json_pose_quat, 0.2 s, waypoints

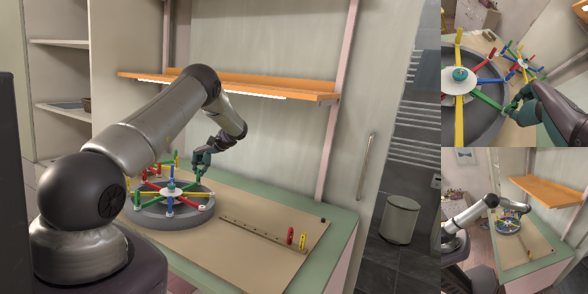R 691 197 103, 0 11 -99, 11 99 11, 0, tips 15 39 123, 15 64 126, 7 45 62, -10 43 56, -22 42 50. Base. Camera -179 -339 483, 86 45 -26, 48 -87 8
{"arm": {"position": [0.691, 0.197, 0.103], "rotation": [0.003, -0.055, -0.997, -0.053], "gripper": 0.000, "thumb": [0.015, 0.039, 0.123], "index": [0.015, 0.064, 0.126], "middle": [0.007, 0.045, 0.062], "ring": [-0.010, 0.043, 0.056], "little": [-0.022, 0.042, 0.050]}, "base": [0.000, 0.000, 0.000]}

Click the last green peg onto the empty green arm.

{"arm": {"position": [0.689, 0.189, 0.144], "rotation": [0.002, -0.077, -0.996, -0.048], "gripper": 0.015, "thumb": [0.015, 0.026, 0.124], "index": [0.015, 0.071, 0.125], "middle": [0.007, 0.043, 0.065], "ring": [-0.010, 0.041, 0.058], "little": [-0.021, 0.041, 0.053]}}
